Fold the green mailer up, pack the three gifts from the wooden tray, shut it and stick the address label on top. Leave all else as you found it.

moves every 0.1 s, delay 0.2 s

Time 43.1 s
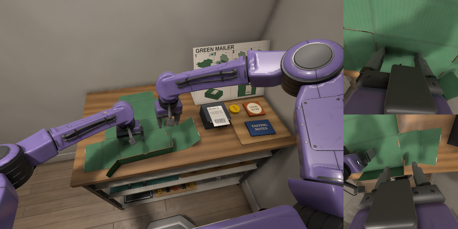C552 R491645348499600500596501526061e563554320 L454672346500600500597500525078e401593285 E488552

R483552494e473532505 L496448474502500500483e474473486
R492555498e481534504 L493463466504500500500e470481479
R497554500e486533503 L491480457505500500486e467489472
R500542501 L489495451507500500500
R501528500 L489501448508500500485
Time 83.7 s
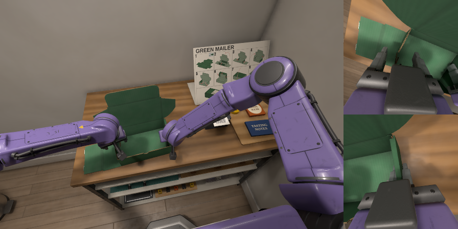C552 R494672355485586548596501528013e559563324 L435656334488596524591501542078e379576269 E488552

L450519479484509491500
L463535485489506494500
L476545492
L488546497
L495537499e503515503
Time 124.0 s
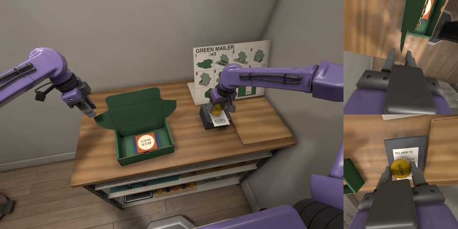C552 R544647370497599513596499527054e598554309 L424623350518598499528494404030e383567272 E488552

R430499461e462487515
R431499463e455487515
R431500467e450489514
R431500471e446493513
R432501477e444498511
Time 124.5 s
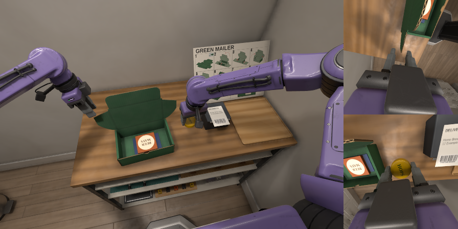C552 R513647354496599514596500528054e579548316 L424623350518598499528494404030e383567272 E488552

R432501482e443502508
R433502486e443507505
R434504488e444511503
R443513490e448516501
R454524492e457523501
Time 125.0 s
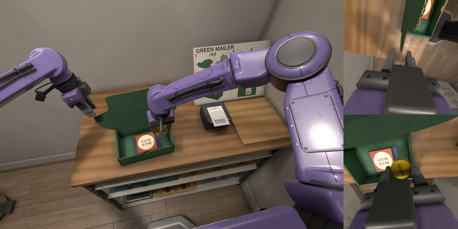C552 R482648345497599513596500528054e553549319 L424623350518598499528494404030e383567272 E488552

R474538496
R489544500500500501500
R500538502
R502525502
R502512501
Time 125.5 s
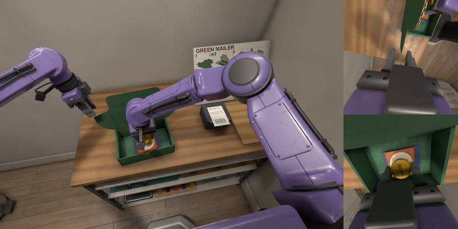C552 R470663343496599513596500528054e539560320 L424623350518598499528494404030e383567272 E488552

R501506500500500500516
hold
R500501500500500500500
hold
R500497500
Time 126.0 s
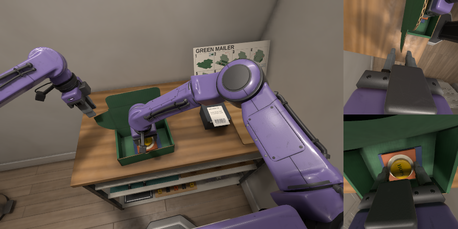C552 R470667343496599513596500528070e538562320 L424623350518598499528494404030e383567272 E488552

R501485500e506492500
R501469500500499500500e511482499
R505453500500496500500e519473498
R510445500500490500495e527470498
R518449503500481500500e537476499
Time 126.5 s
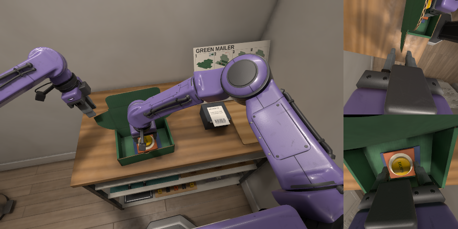C552 R471658343495599513596501530070e542557320 L424623350518598499528494404030e383567272 E488552

R524457507500472501495e545485501
R529466510500467501500e548496502
R530470511500465501495e548500501
R530473511501465500500e545504499
R529473511501466500495e542505497
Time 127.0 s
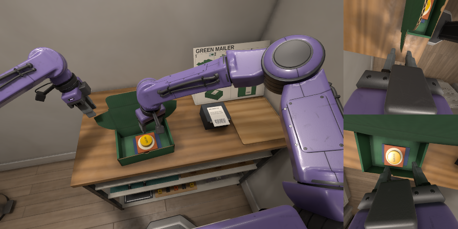C552 R481638346489599510576502565055e561550320 L424623350518598499528494404030e383567272 E488552

R529473510501466500500
R529473511500466500495
R527476516500465501500
R524481523500465501495e520513498
R519488532500466501500e508518503
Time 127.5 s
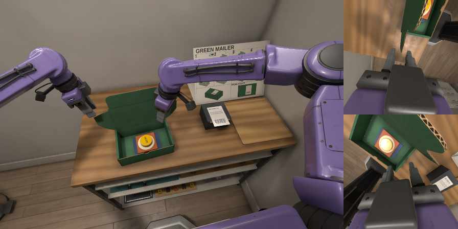C552 R494626351484599504531501595045e578552318 L424623350518598499528494404030e383567272 E488552

R515494539501467500495e497518506
R512498545501468500500e487519509
R510500544501470500496
R506500530501479500500
R503500514
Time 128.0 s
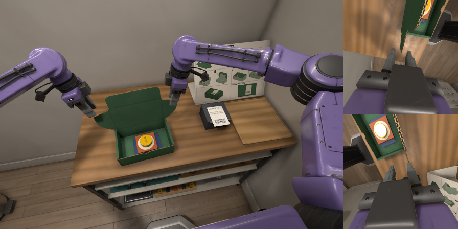C552 R501623368483598495480501598031e577560320 L424623350518598499528494404030e383567272 E488552

hold
hold
hold
hold
hold
